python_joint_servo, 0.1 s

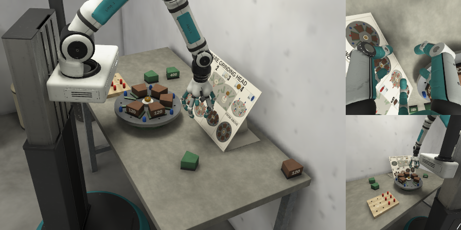R joints -14 38 116 1 26 -118, 508 111 147, 0 0 -100, -66 75 0, 79, tips 0 -48 146, 46 -15 146, 28 39 146, -28 39 147, -46 -15 146. Torso joints 822. Base. Camera 444 -1237 1082, -3 81 -58, 100 5 2
arm.servo_j([-0.240, 0.657, 2.027, 0.009, 0.460, -2.058])
arm.gripper.move(0.079)
arm.move_thumb(0.000, -0.048, 0.146)
arm.move_index(0.046, -0.015, 0.146)
arm.move_middle(0.028, 0.039, 0.146)
arm.move_ring(-0.028, 0.039, 0.147)
arm.move_little(-0.046, -0.015, 0.146)
torso.move(0.822)
base.move(0.000, 0.000, 0.000)

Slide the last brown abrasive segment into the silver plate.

arm.servo_j([-0.242, 0.655, 2.029, 0.008, 0.459, -2.054])
arm.gripper.move(0.080)
arm.move_thumb(0.000, -0.047, 0.146)
arm.move_middle(0.028, 0.039, 0.147)
arm.move_ring(-0.029, 0.038, 0.147)
base.move(0.037, -0.042, 0.000)
